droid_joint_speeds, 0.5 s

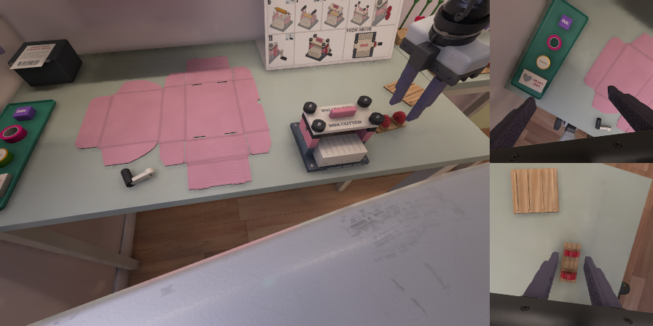R joints 122 87 -113 111 -96 103 116, 362 -497 58, -1 -21 -98, -100 5 0, 46. L joints 127 33 -117 60 -61 101 -128, 550 300 218, 0 0 -100, 50 -87 0, 128. Torso joints 234. Base. Head -20 57. Camera 136 -23 390, 51 -18 -84, -33 -94 0

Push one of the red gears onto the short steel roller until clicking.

[-0.11, 0.03, -0.05, 0.01, -0.07, -0.15, 0.01, 0.64, 0.00, 0.00, 0.00, 0.00, 0.00, 0.00, 0.00, 0.00, 0.000, 0.000, 0.000, 0.000, 0.00, 0.00]
